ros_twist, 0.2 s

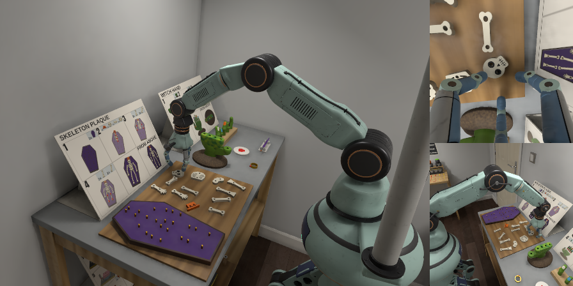R 594 -112 45, -1 0 -100, 78 -63 -1, 56, tips 0 -37 147, 31 18 147, -31 18 147. Base. Camera 152 803 695, 28 -84 -47, -92 -37 11

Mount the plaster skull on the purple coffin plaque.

twist: {linear: {x: -0.015, y: 0.071, z: 0.015}, angular: {x: -0.02, y: -0.04, z: 1.14}}
gripper: {position: 0.056}
thumb: {thumb_x: 0.000, thumb_y: 0.000, thumb_z: 0.000}
index: {index_x: 0.000, index_y: 0.000, index_z: 0.000}
middle: {middle_x: 0.000, middle_y: 0.000, middle_z: 0.000}
cmd_vel: {linear: {x: 0.000, y: 0.000}, angular: {z: 0.00}}
